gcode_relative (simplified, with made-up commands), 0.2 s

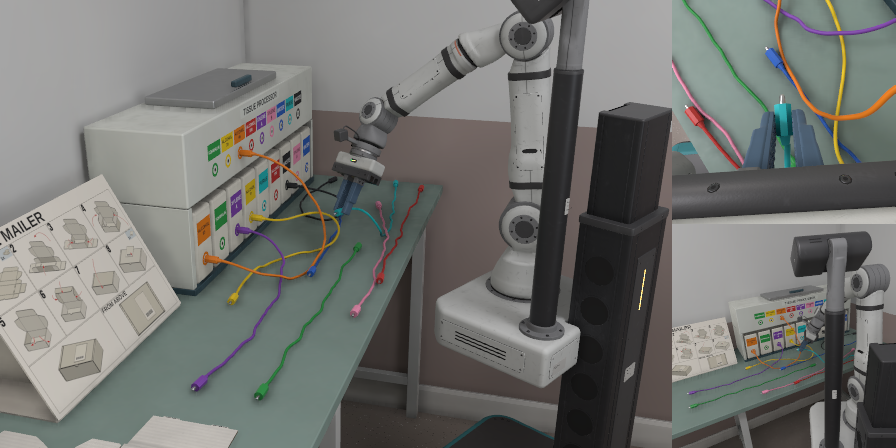R 388 247 126, 0 52 -86, 100 -1 0, 14. Base. Camera -762 1444 713, 65 -67 -35, -71 -70 0

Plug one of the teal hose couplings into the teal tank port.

G91 G1 X36.8 Y-27.6 Z13.7 A0.1 B0.2 C-9.3 S0.3
